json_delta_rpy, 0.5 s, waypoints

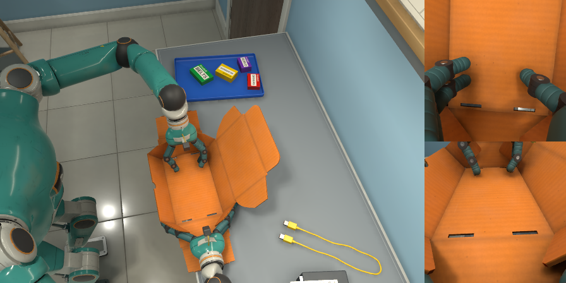R 532 -158 17, 0 97 -25, 100 1 4, 126, tips 0 -102 125, 12 102 129, -12 91 135. L 528 -1 22, 8 -37 -93, -100 -6 -6, 58, tips 0 38 145, 12 -37 146, -12 -37 146. Base. Camera 466 -568 991, 13 54 -83, 98 -21 1

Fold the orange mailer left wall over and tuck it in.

{"right": {"position": {"x": -1.0, "y": -4.6, "z": 5.9}, "rotation": {"roll": -0.3, "pitch": -0.2, "yaw": 0.6}, "thumb": {"thumb_x": 0.0, "thumb_y": 5.0, "thumb_z": 4.0}, "index": {"index_x": 0.0, "index_y": -4.5, "index_z": 3.4}, "middle": {"middle_x": 0.0, "middle_y": -11.5, "middle_z": 6.8}}, "left": {"position": {"x": -0.2, "y": 0.5, "z": -5.2}, "rotation": {"roll": 0.1, "pitch": 0.0, "yaw": 0.1}, "grip": 0.48, "thumb": {"thumb_x": 0.0, "thumb_y": 1.4, "thumb_z": 0.5}, "index": {"index_x": 0.0, "index_y": 0.6, "index_z": 0.6}, "middle": {"middle_x": 0.0, "middle_y": -1.3, "middle_z": 0.6}}, "base": {"forward": 0.0, "left": 0.1, "turn_left": 0.0}}
